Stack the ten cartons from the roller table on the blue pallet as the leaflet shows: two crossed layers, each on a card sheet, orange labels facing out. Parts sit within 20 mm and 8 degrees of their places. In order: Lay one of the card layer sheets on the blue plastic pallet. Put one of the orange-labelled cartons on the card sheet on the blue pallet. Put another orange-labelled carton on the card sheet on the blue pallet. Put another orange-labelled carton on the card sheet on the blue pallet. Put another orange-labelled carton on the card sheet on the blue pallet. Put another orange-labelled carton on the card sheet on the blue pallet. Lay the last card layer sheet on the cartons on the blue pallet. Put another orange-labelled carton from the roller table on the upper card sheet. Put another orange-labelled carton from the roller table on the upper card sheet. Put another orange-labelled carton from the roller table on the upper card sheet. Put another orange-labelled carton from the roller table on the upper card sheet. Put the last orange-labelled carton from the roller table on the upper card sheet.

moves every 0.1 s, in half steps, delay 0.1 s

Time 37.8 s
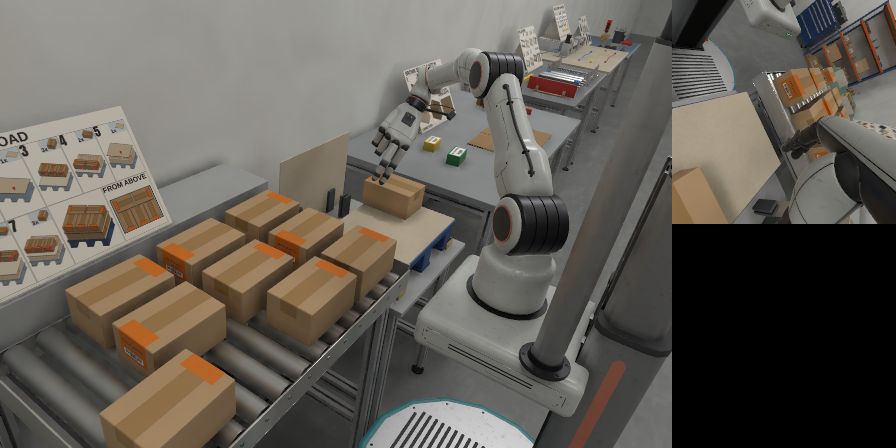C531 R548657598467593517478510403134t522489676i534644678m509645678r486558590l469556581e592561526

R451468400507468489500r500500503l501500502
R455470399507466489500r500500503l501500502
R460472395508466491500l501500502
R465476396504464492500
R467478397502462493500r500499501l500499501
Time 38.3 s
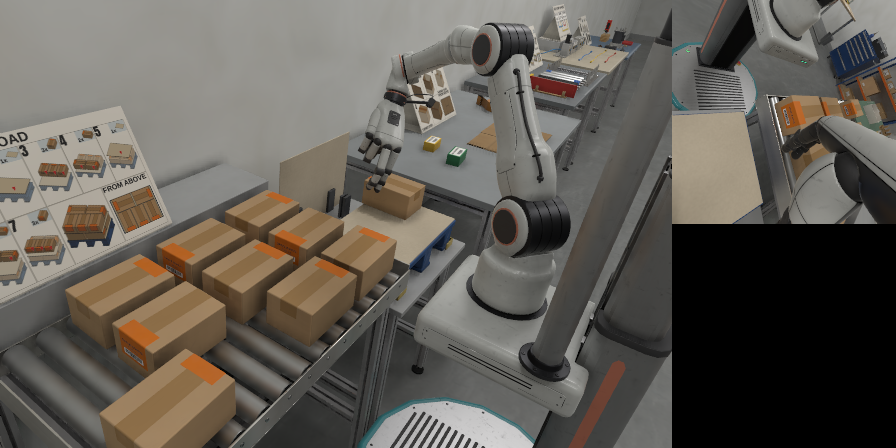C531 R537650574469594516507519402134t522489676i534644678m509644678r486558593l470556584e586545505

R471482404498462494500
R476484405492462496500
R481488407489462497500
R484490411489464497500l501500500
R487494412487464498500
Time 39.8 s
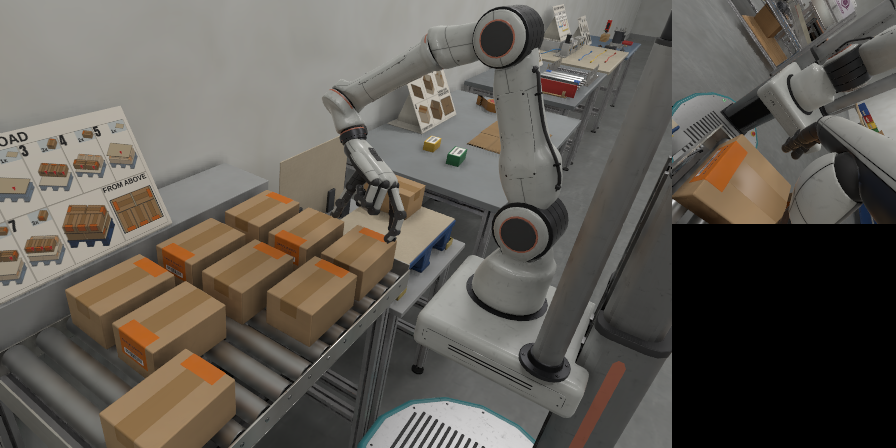C531 R528655505482594472583500445134t522489676i534644678m509644678r486557594l470555584e578537481

hold
R502500499
hold
R503502501
R508514506
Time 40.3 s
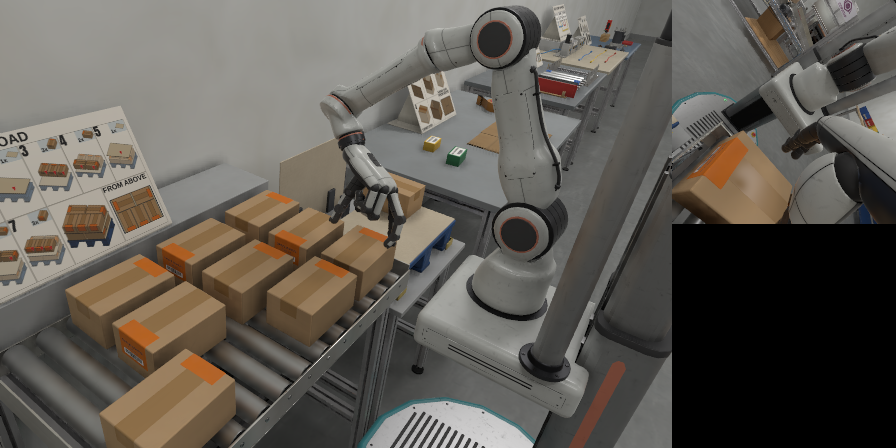C531 R528656504481594471584500446134t522489676i534644678m509644678r486557594l470555584e577537481

R511530509
R509542508
R506546504
R505544503500500500500
R503534501
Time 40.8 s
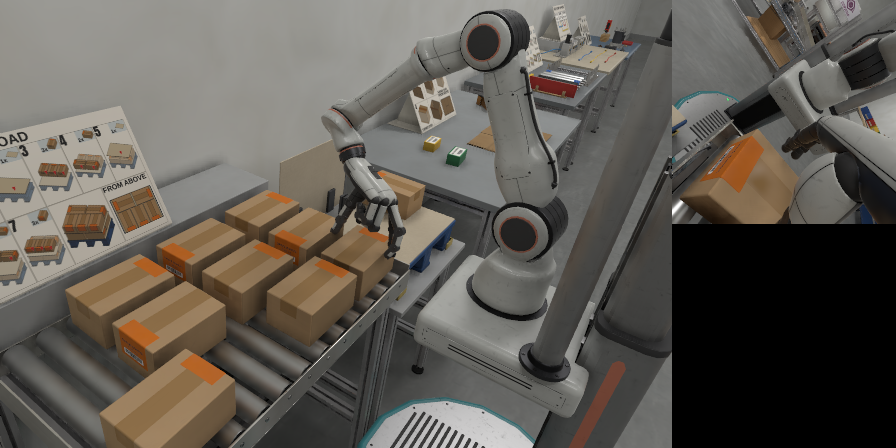C531 R530667506482594471584499446134t522489676i534644678m509644678r486557594l470555584e573540486

R502518499
hold
hold
hold
hold
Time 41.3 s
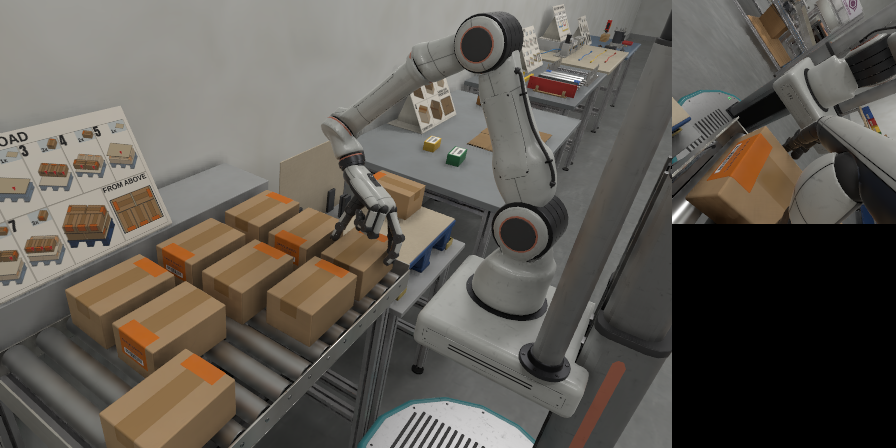C531 R530670506482594471584500446134t522489676i534644678m509644678r486557594l470555584e572540487

hold
hold
R503500501
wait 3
R502506499t500506500i500496500m500496500
R502510499
R502510499t500505500i500496500m500496500
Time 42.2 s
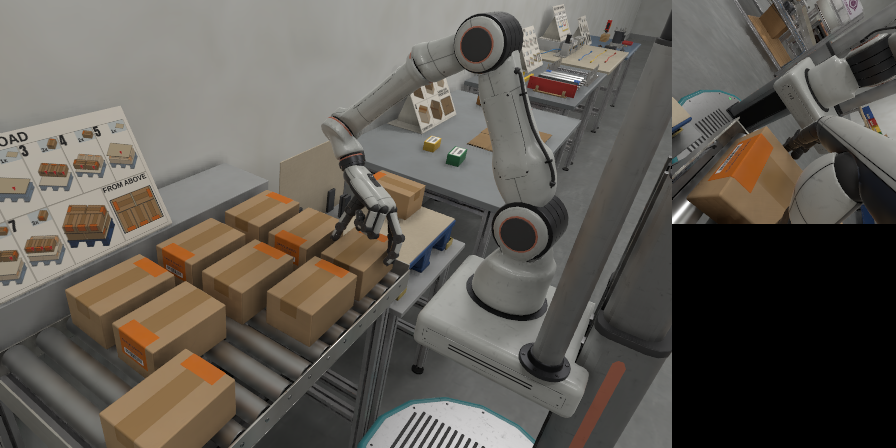C531 R530671506482594471584500446126t522494677i534641678m509641678r486557594l470555584e572541487

R502506499t500505500i500496500m500496500
Rt500501500m500495500
Ri500497500m500495500
Ri500497500m500495500
Ri500497500m500495500
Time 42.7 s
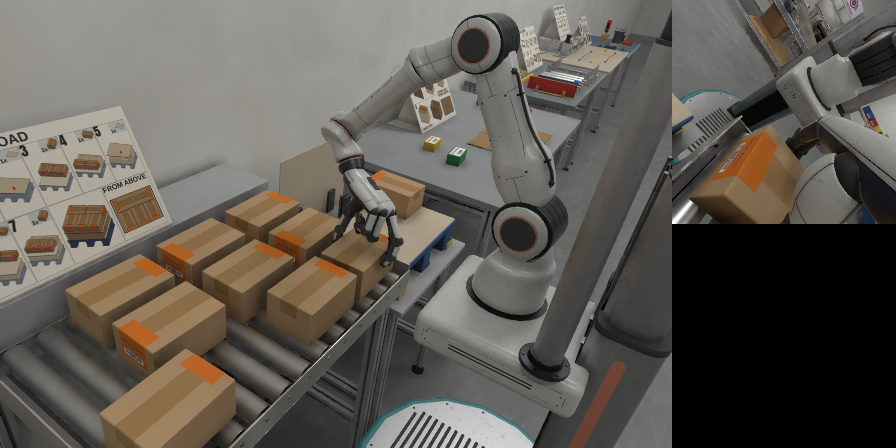C531 R530672506482594471584500446119t522494676i533635679m509635678r486557594l470555584e571541488

Ri500497500m500495500
Rt500503501i500502500m500500499
Rt500515502i500496501m500495500r500501498l500501499
Rt500528502i499490501m500489500r500500496l501500496
Rt501537501i499484501m500482499r500500496l501501496
Ri499484501r500500496l501501496
Rm500482499r500500496l501501496
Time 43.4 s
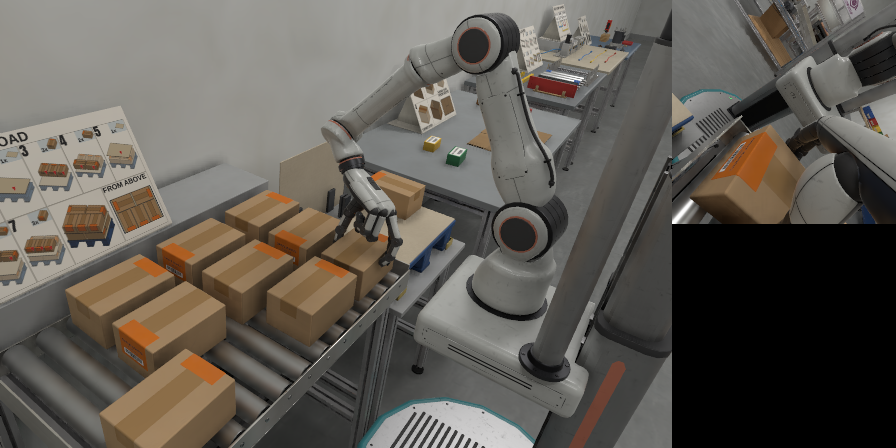C531 R530672506481594471584500446112t521499677i533633679m509632678r486557590l470556581e571541488

R502496499t501534500i499485501r500501496
R502488499r500501496l500501497
R502472499r500501496l500501497
R502454499
R502430499r500501496l500501497
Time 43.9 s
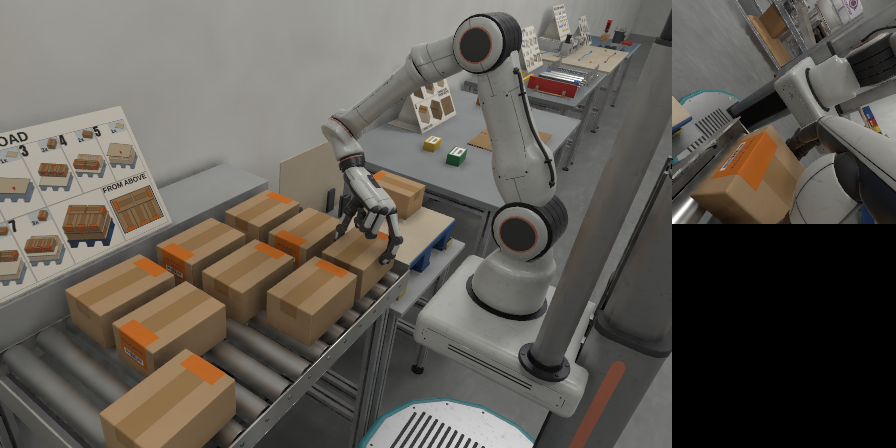C531 R530669506481594471584500446112t522499677i533633679m509632678r486558584l470558575e574540486

R503412501500498500500
R505406517500490500500
R506410538497480499500r499502498l500501499
R507430563497470499500
R509454579499464498500
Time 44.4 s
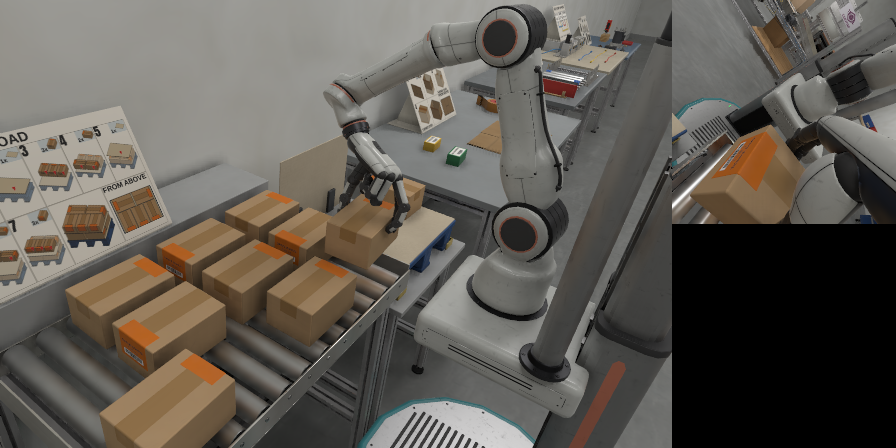C531 R531646512484594469589500455112t522500677i533633679m509632678r486560580l469559573e579536482

R510472585501464497500
R510482585501464497500
R510488583501462497500
R511492580502462499500
R510496579502462499500
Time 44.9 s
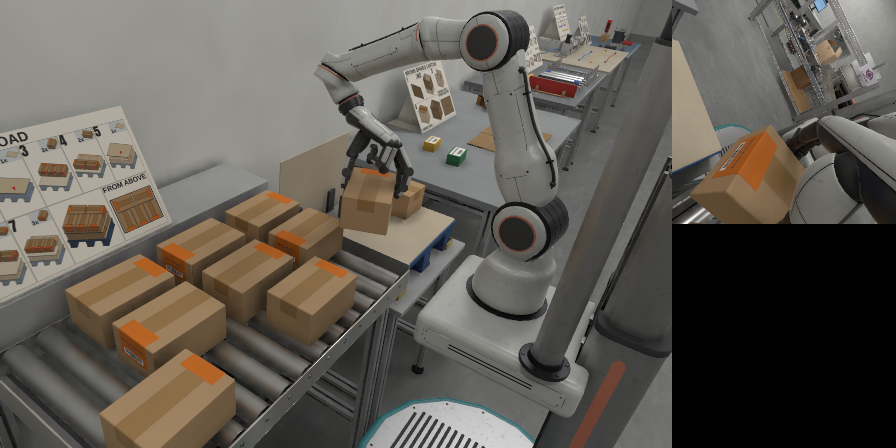C531 R534640534496593465599500488112t522500677i533633679m509632678r486560580l469560572e573541489

R510498577502462499500
R509500575504462499500
R509502575504462501500
R509504575503462501500
R509506575502462499500
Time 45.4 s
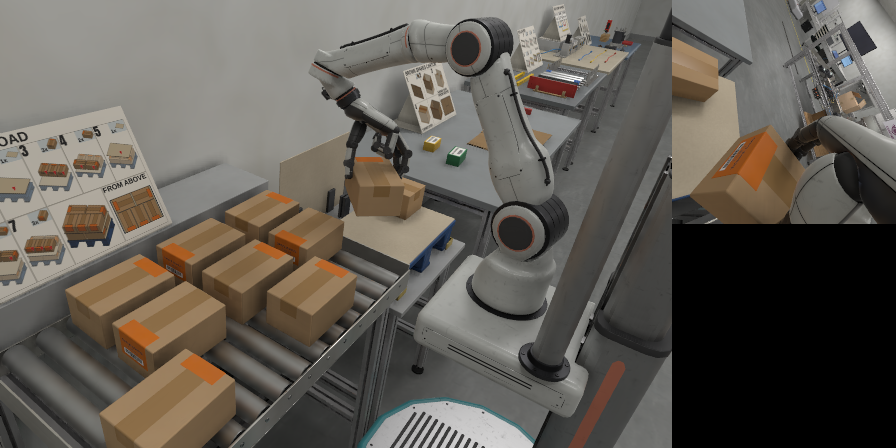C531 R537641554508593465597500523112t522500677i533633679m509632678r486560580l469560572e570545495

R511508574504462499500
R511512572504462501500
R509514575504462501500
R510520577504462501500
R510526579504462501500t499533500i500484501r500501499
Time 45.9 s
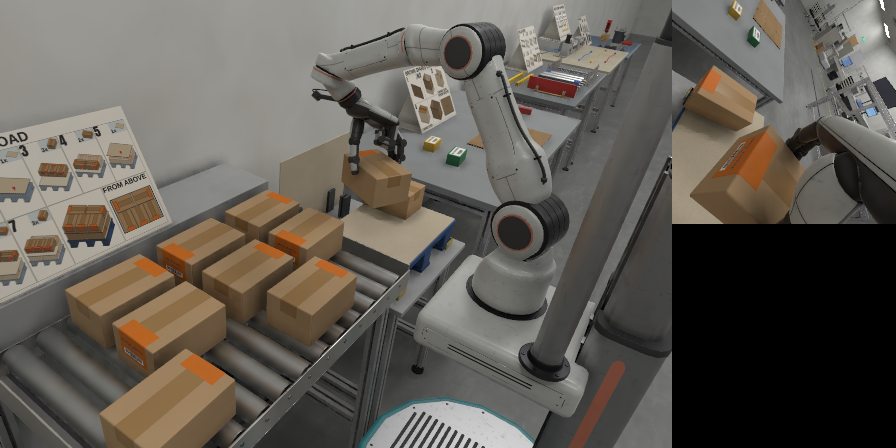C531 R540645575520593470584500555112t522500677i533633679m509632678r486560580l469560572e568548499

R510532577503462501500
R509542573502464499500
R509548567504466501500
R506546546504474501500
R505534523504484501500
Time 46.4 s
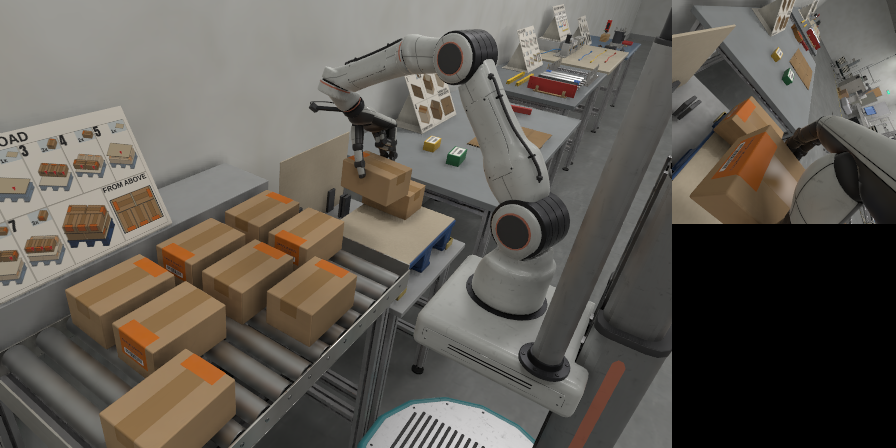C531 R542656594528593477562501579111t521500677i534632679m510632678r486561579l469560572e568552505

R501518508504492501500
R501504502
hold
hold
R497516499499498503500
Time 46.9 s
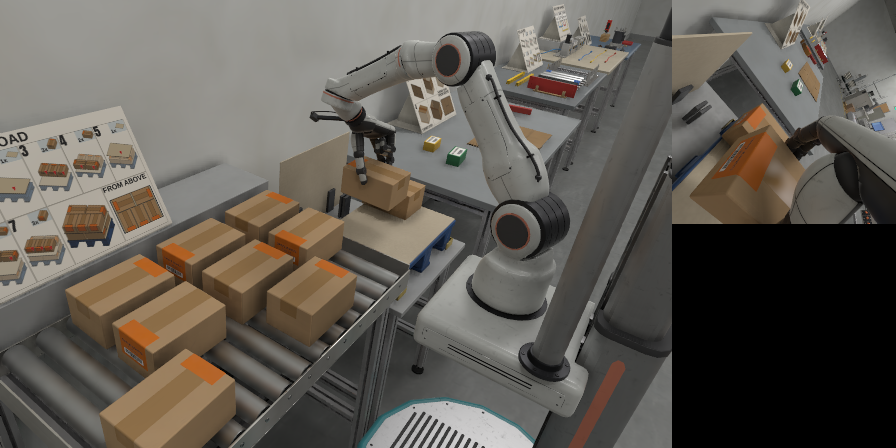C531 R543661596529594480558499582111t521500677i534632679m510632678r486561579l469560572e568552506

R496542499t501532500m499482499
R498570501
R498584501
R499582498
R499566498
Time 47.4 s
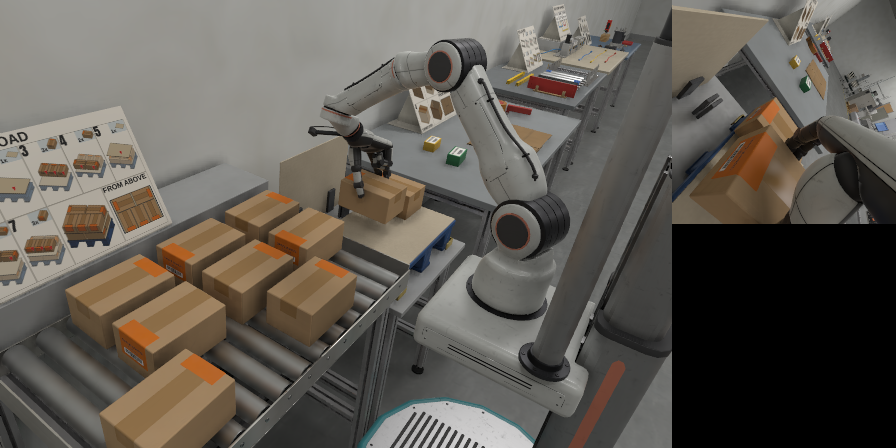C531 R542677596529594479557501582111t522499677i534632679m510632678r486561579l469560572e563559511

R500548500
R500530500
R502512499
hold
hold
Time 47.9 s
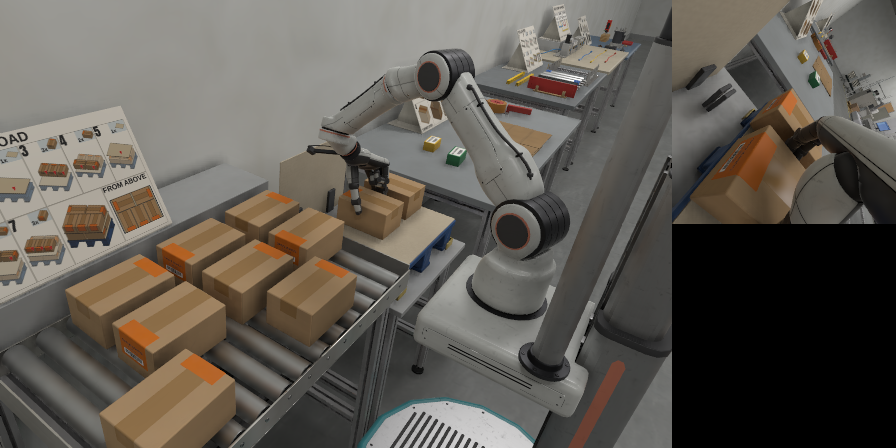C531 R542687597528594479557501582111t521499677i534632679m509632678r486561579l469560572e561563514

R501502497500500500500t502525501i499489501m499487499
Rt500508501i500496500m500495500
Rt500499500i500501500m500501500
R503498495502500499500t500499500i500501500
R502496493507500496500t500499500i500501500m500501500
R499492492512500492500t500499500i500501500m500501500
R496482489520500485500t500495500i500506500m500507500r500499502l500499502
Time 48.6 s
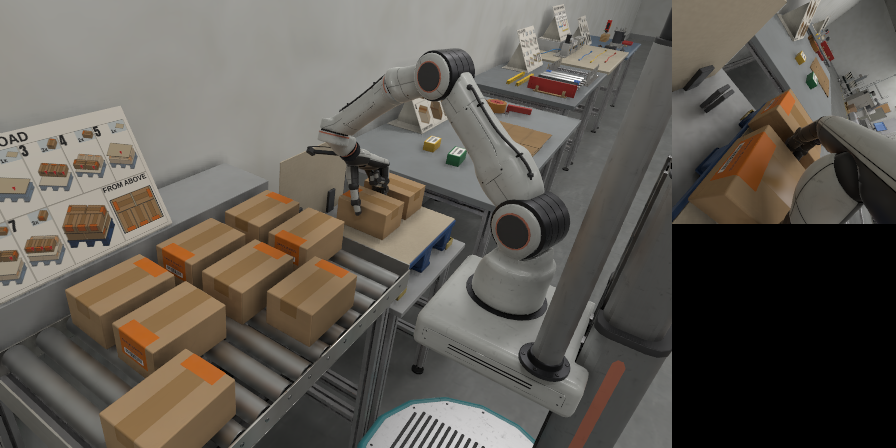C531 R542687596531594484557496582118t521496677i534635678m509636678r486561579l469560572e560563512

R496474487527500481500t500492500i500509500m500511500r500496504l500500504
R493470485531500478500i500508500m500511500r500497509l500498505
R496472487531500478500i500503500m500504500r500499506l501497508
R501478497526500481500r500500504
R511486509519502486500m500498500r500500503l501500504
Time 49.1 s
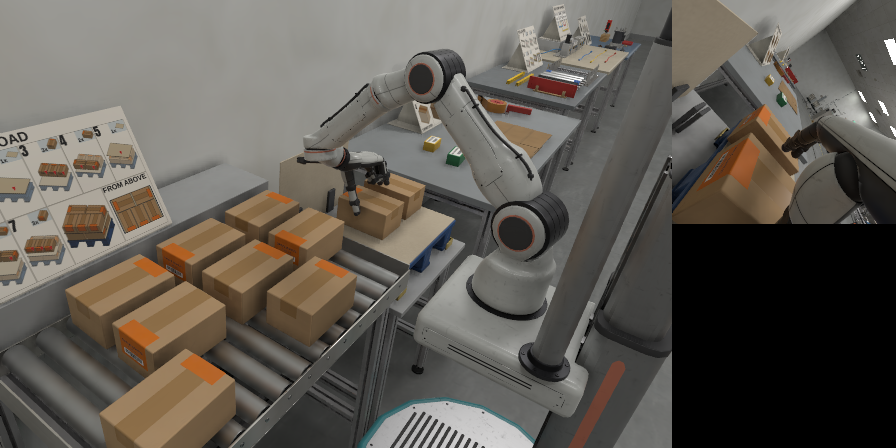C531 R542679595547588508553465577136t521488676i534645678m509646678r486558588l469556581e554563507

R519492521512502490500r500500503l501500503
R524494528506500494500r500500503
R526496529505500496500t501504501r500500503
R523498526505500496500r500500503l500499501
R514498517t501505502
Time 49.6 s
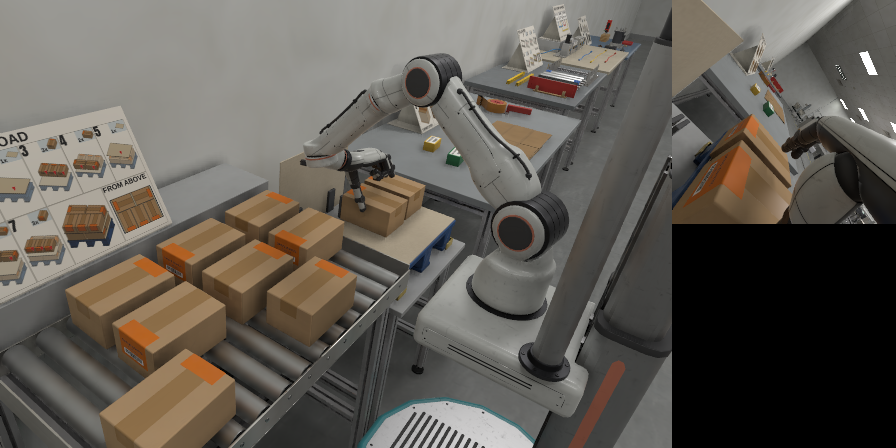C531 R547678602552585513551457574136t521486676i534644678m509645678r486557593l470556584e555566510

hold
hold
Rt502505502l501500500
R502496499
R498480494
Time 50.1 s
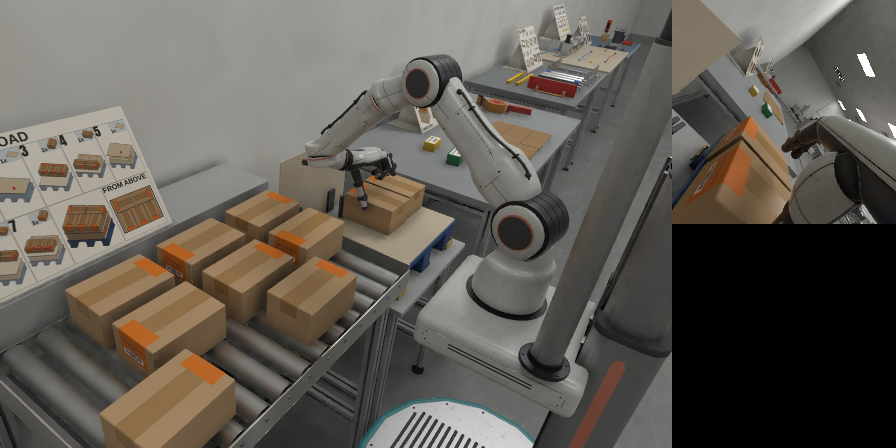C531 R547678603552584514551457574135t522489677i534644678m509645678r486557594l470555585e555566510

R494460489
R491438478500504500500
R485430465499510503500t499499500
R471440442498518507500t499497500
R459456423496524514500
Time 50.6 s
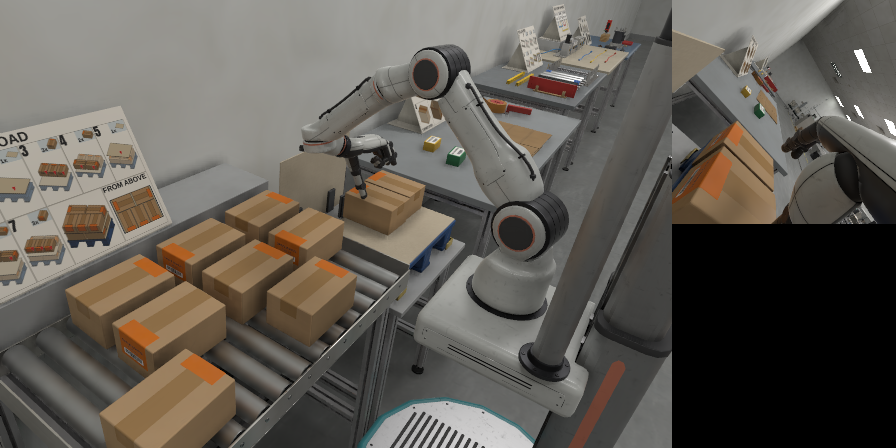C531 R543663595550586510557458570134t522490677i534645678m509645678r486557594l470555585e557559504

R455470412498526520500
R459476410499528523500
R461484412502528525500
R465488417502526527500
R468492420502526527500
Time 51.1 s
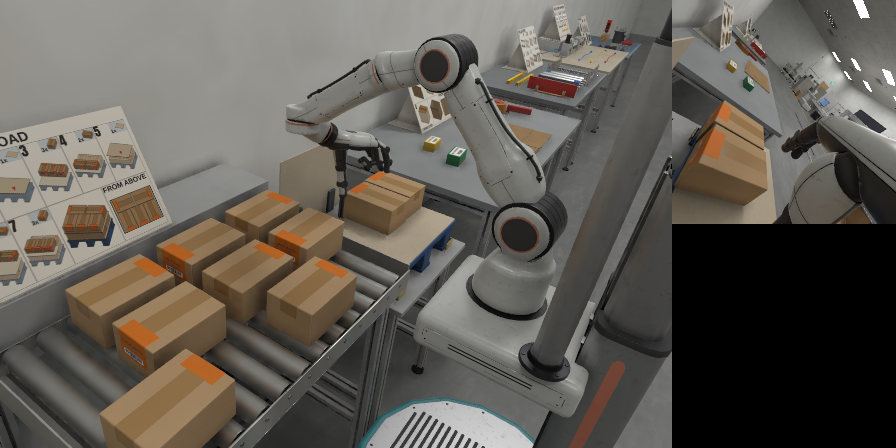C531 R530658572532595503580471553135t522488676i534644678m509645678r486557594l470555585e558552494

R471492421502526527500
R473492423502526527500
R473492421502528527500
R474492418500530525500
R473492414497530522500
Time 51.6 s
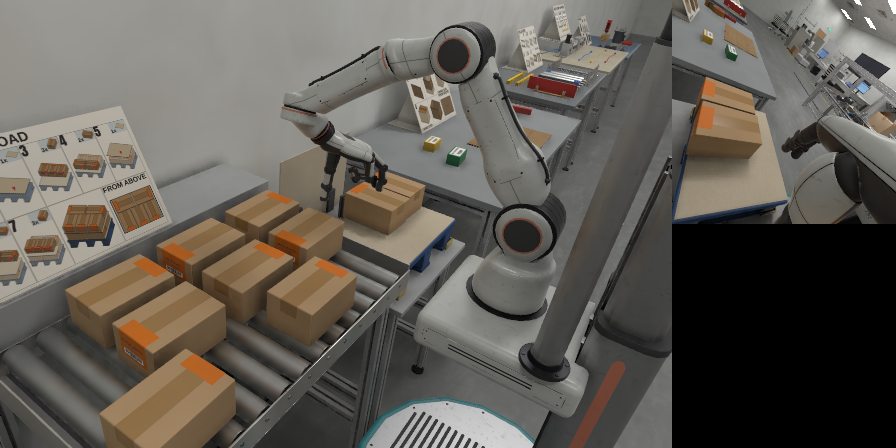C531 R521656550509600502595490529135t522488676i534644678m509645678r486557594l470555585e563545486

R471492410493532519500
R471492409490534516500
R472492406487534511500
R473490402483534507500
R474490399480534504500
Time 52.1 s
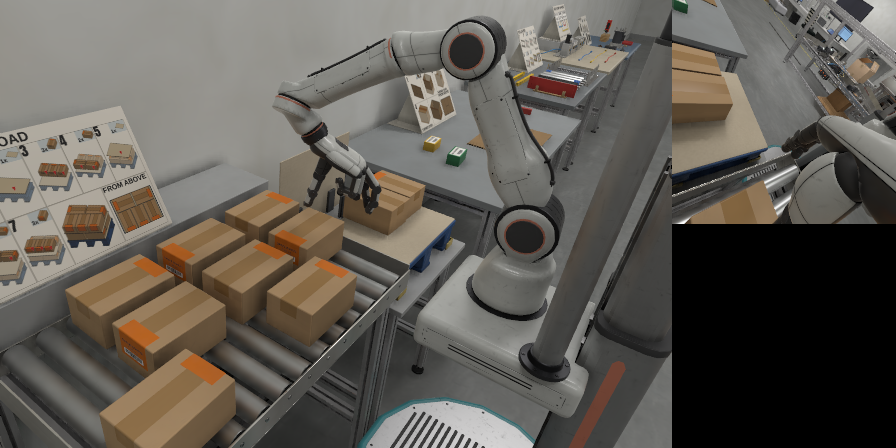C531 R512654525497600495600503499135t522488676i534644678m509645678r486557594l470555585e564542480

R476488399479532500500
R478490398479530498500
R478490398479528498500
R480490397483528499500
R484490396487528500500
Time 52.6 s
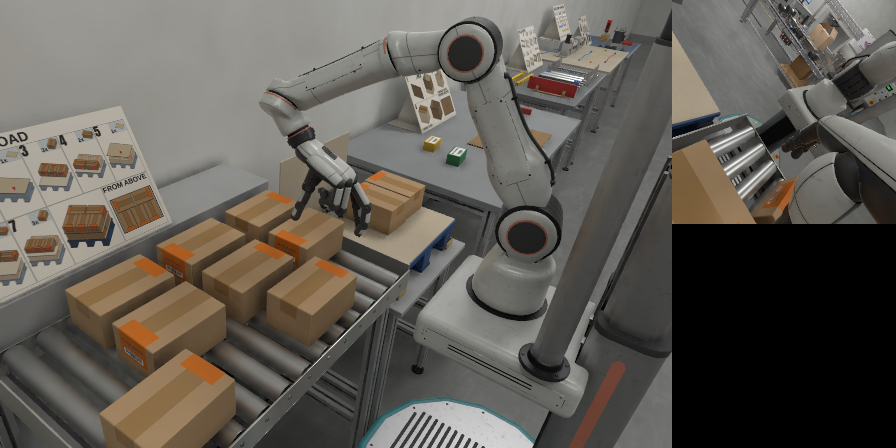C531 R505651497495598481596499471135t522488676i534644678m509645678r486557594l470555585e562543477

R487494393490526501500
R487498393492526502500
R490504398495524504500
R495510407497522503500
R498518434497518503500
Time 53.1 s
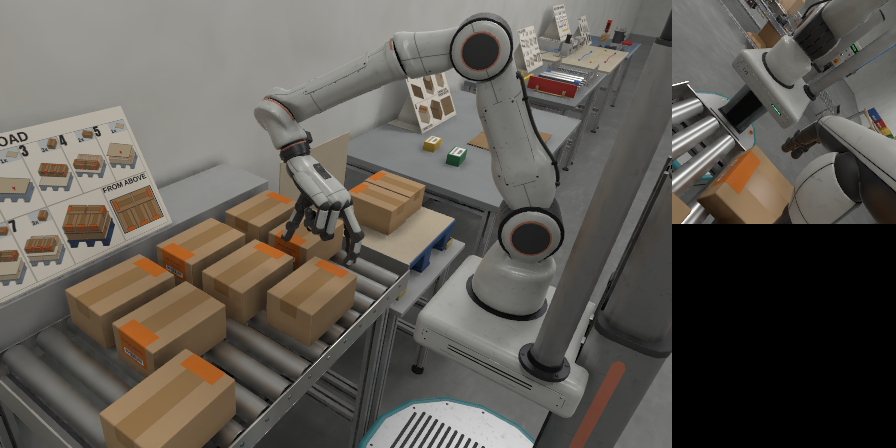C531 R502652469490598480586499449135t522488676i534644678m509645678r486557594l470555585e566539470

R499522463497512505500
R500516485497506503500
hold
hold
hold
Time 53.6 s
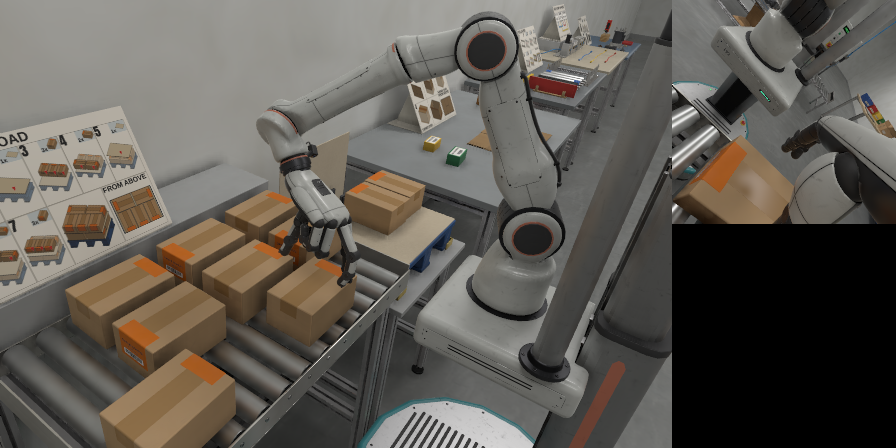C531 R501655464487597480583500445135t522488676i534644678m509645678r486557594l470555585e566539469

hold
hold
R508516506
R512536511501500502500
R511546509
R506546506
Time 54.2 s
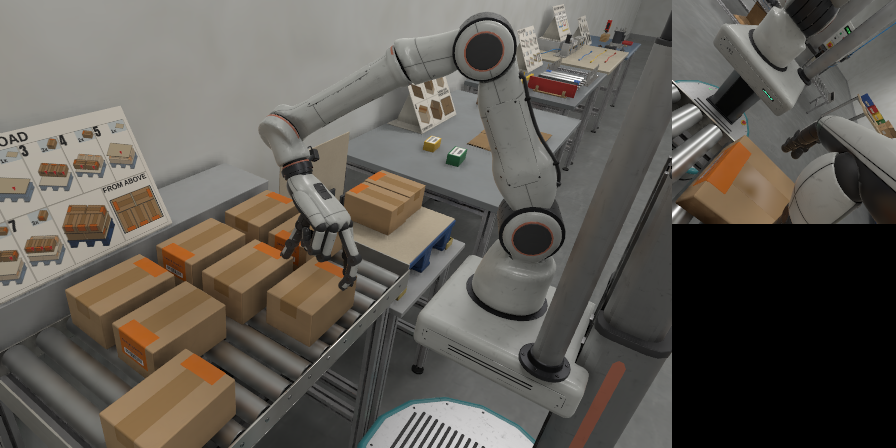C531 R502661465487597480583500445135t522488676i534644678m509645678r486557594l470555585e564540470

R505544503
R503536501
R503518501
hold
hold
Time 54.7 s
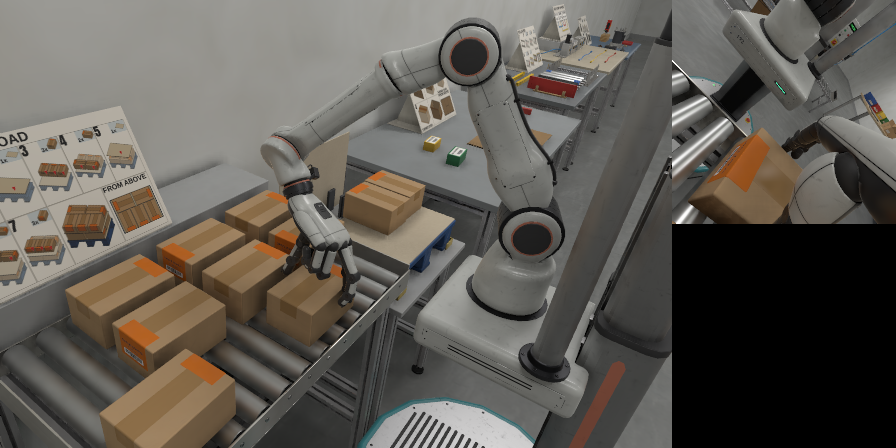C531 R503670466487597480583500445135t522488676i534644678m509645678r486557594l470555585e560542471

hold
R502504499t500502500i500499500m500498500
R502510499t500505500i500497500m500496500
R502510499i500497500m500496500
R503506501t499505500i500497500m500495500
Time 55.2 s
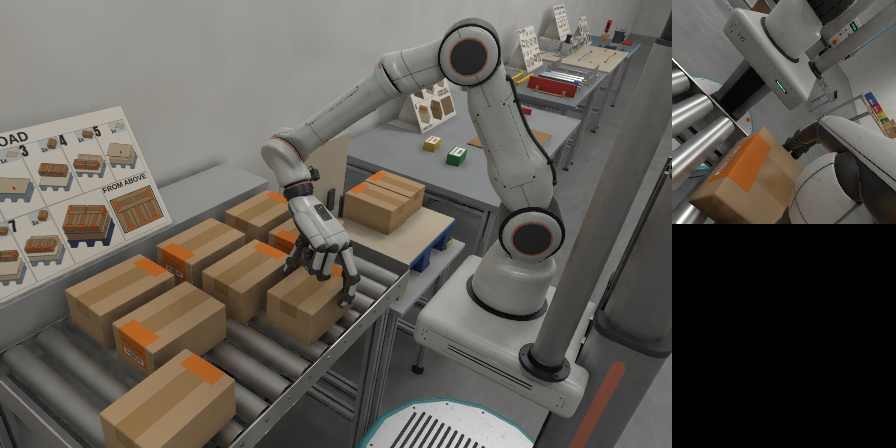C531 R503671466487597480583500445128t522492677i534642679m509642678r486557594l470555585e560543471

R503502501t499505500i500497500m500495500
Rt500505500i500497500m500495500
Rt500499500i500497499m500495500
Ri500497499m500495500
Ri500497500m499500500
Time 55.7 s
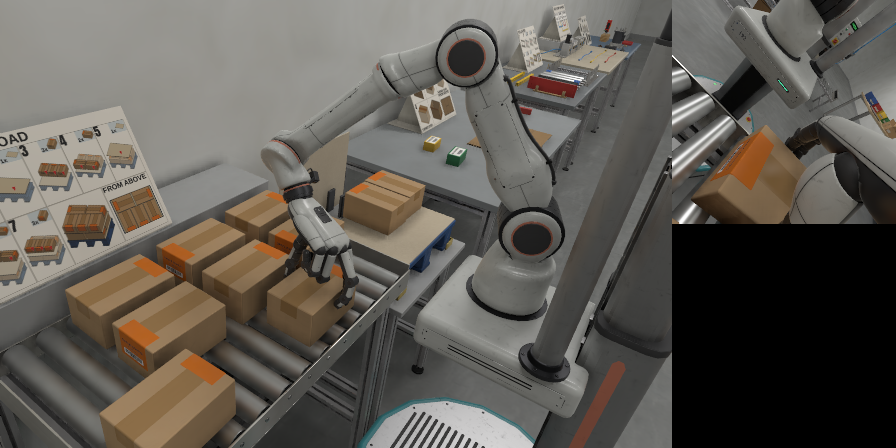C531 R503672466487597480583500445119t521495676i534636678m509635678r486557594l470555585e559543471

Ri500494500m500501500
Ri500494500
Rt500507501i500497500m500497500
Rt501521502i499493501m500490499r500500496l500501497
Rt501534502i499486502m500484499l501500496
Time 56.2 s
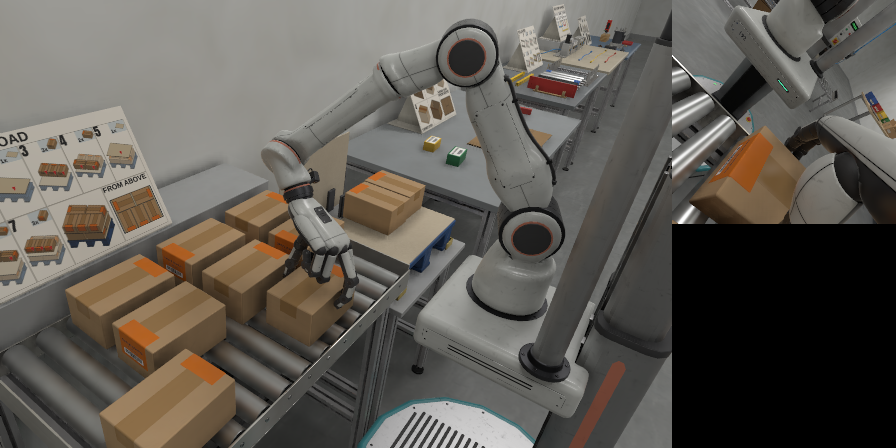C531 R503672466486597480583500445118t521495677i534633678m509634678r486557594l470555585e559543471

Rt501535501i499483501m500484499r500500496l501501496
Rt501535500i499481501m500483499r500500496l501501496
Rr500500496
R504494501t501533500r500501496l500501497
R504488501m499483499r500501496l500501497
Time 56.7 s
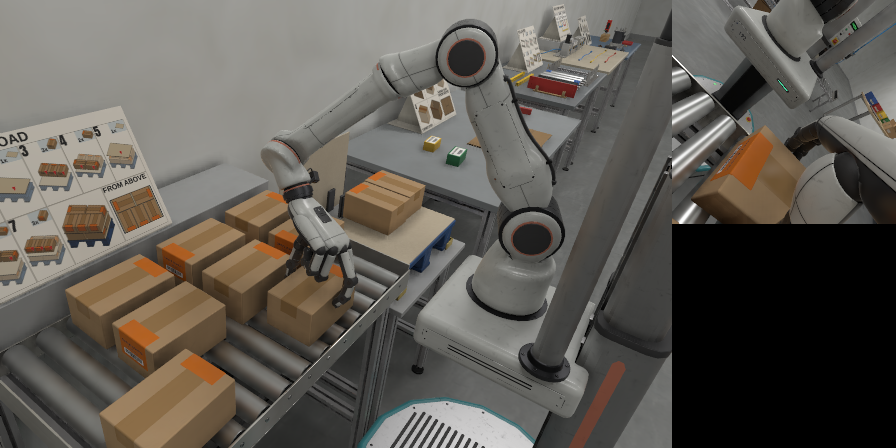C531 R503672466487597480583500445112t522499677i534632678m509632678r486557587l470557578e559543471

R502472499
R502454499r499501496l500501497
R503428501
R503412503r499501497l500501497
R505402509500494500500
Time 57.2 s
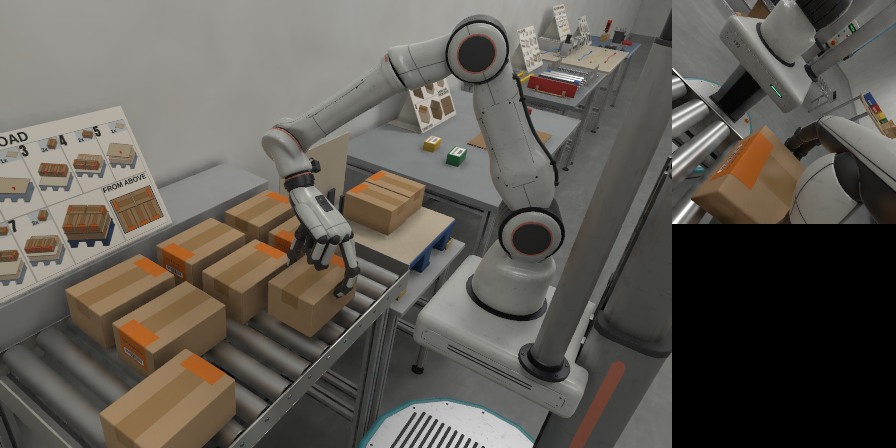C531 R503660466486597480583501445111t522499677i534632678m509632678r486559581l469559574e567539470

R507398521500486500500r500502498
R510404543499478498500
R514416563501472497500
R517430579501466497500
R518444589501464497500
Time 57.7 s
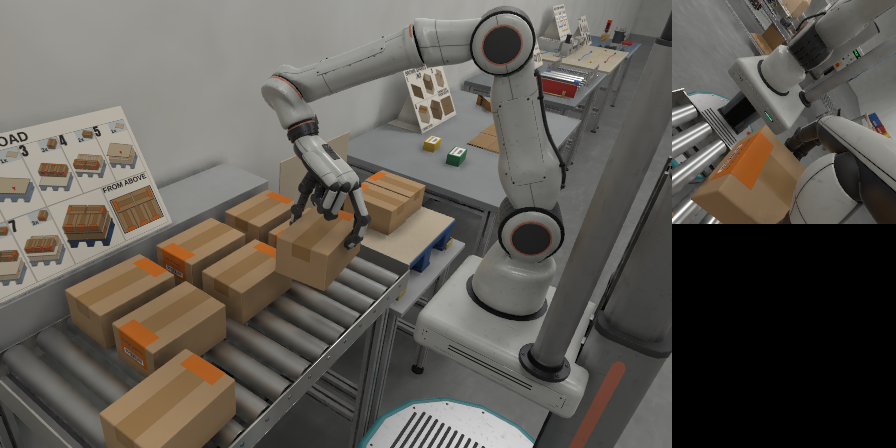C531 R505636476489597478592501461111t522499677i534632678m509632678r486560579l469559572e573536470

R518458595501464497500
R520468596503464497500
R521476598503464497500
R521484598504464499500
R520490596504462499500
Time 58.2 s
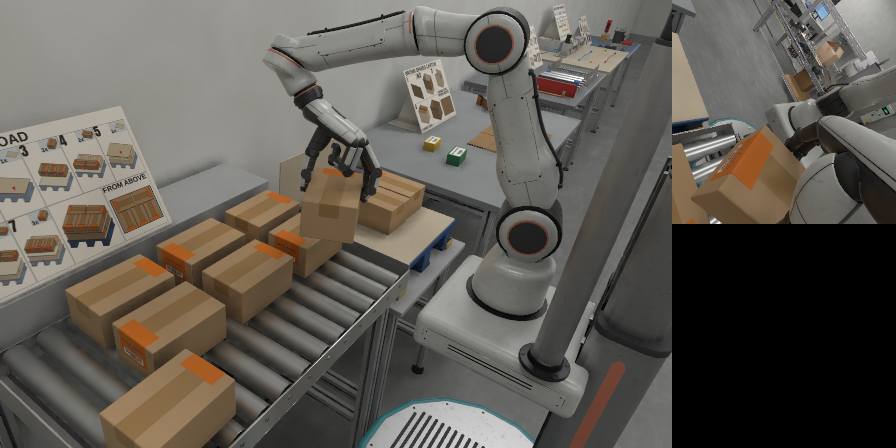C531 R510626502498597474600501494111t522499677i534632678m509632678r486560579l469559572e571538475

R521494592504462499500
R519500593504464499500t499533500m500483499r500501500
R520506594504462499500
R520512594504462499500
R521516592504464499500
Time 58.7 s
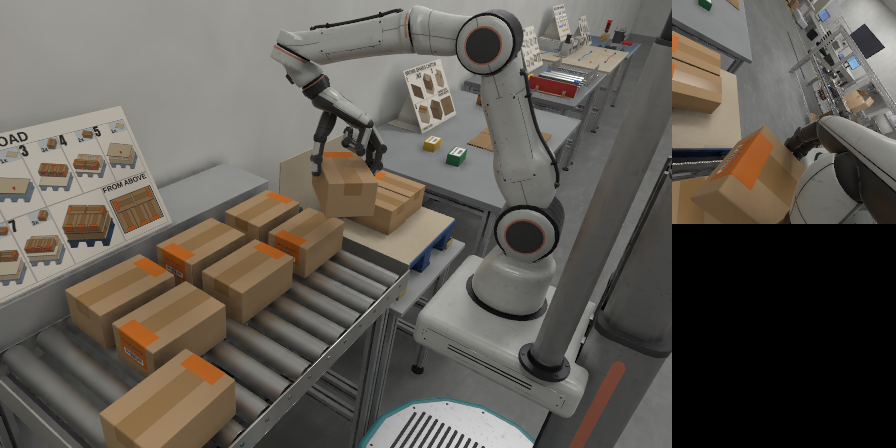C531 R515627527506597475596501529111t521499677i534632678m509632678r486561580l469559572e570539479

R521522592504462501500
R521528592504462501500
R519536591504464501500
R518546589504464501500
R518556582504464501500
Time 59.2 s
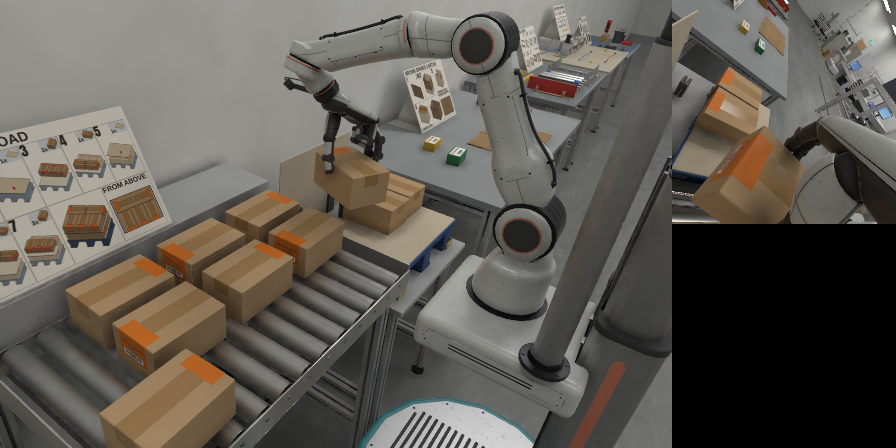C531 R521636552514597479580501559111t521499677i534632678m509632678r486561580l469559572e569541485

R517566574504464501500
R513574559504468501500
R508576546505472503500
R505560528505480503500
R505542515504486501500t501532500
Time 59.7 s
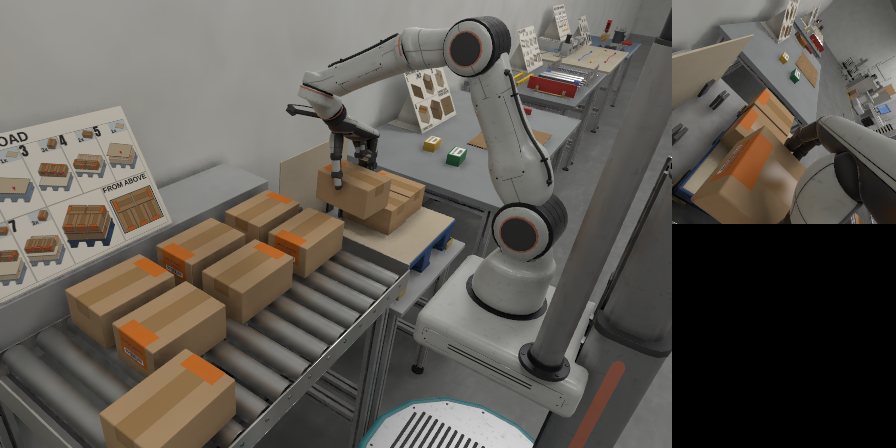C531 R524656568519597484560501580111t521499677i534632678m509632678r486561580l469559572e568544490

R502520506
hold
R502496499501500502500
hold
hold
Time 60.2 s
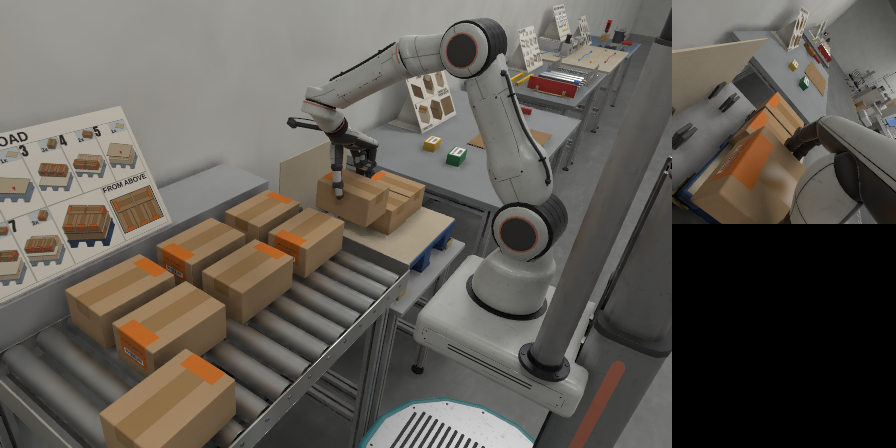C531 R525660569520597486556501583111t521499677i534632678m509632678r486561580l469559572e567544490

R503510503
R504528507
R504550505500502500500
R501564502
R500570500t502533501i498482501
